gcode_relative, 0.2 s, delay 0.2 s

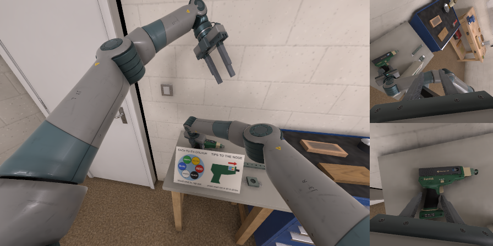R 754 126 29, 34 -10 -93, -29 -96 0, 62. L 682 25 516, -21 -57 -80, -39 -70 60, 50. Base. Camera 142 28 635, 80 25 -55, 30 -96 0

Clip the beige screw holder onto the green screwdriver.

T1 G91 G1 X-1.4 Y0.7 Z7.7
